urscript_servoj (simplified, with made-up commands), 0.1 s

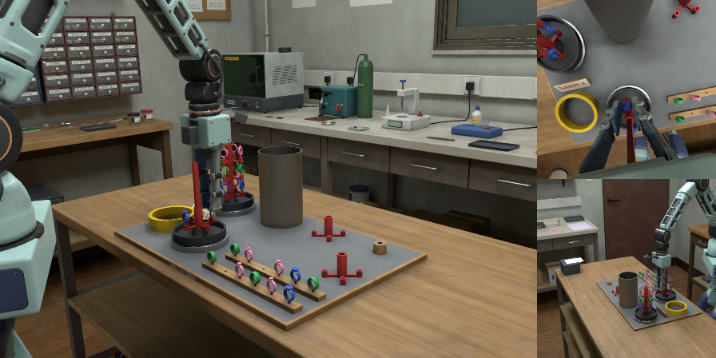R joints -30 29 9 109 -7 42 16, 399 286 101, 0 0 -100, 46 -89 0, 22. Torso joints 403. Base. Camera 215 -782 429, 27 93 -26, 96 -29 -3
servoj([-0.5306, 0.5090, 0.1594, 1.8969, -0.1158, 0.7390, 0.2798])
rq_move(214)
set_torso([0.403])
set_base([0.000, 0.000, 0.0000])

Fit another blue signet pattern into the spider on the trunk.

servoj([-0.5521, 0.5108, 0.1444, 1.8846, -0.1232, 0.7603, 0.3187])
rq_move(215)
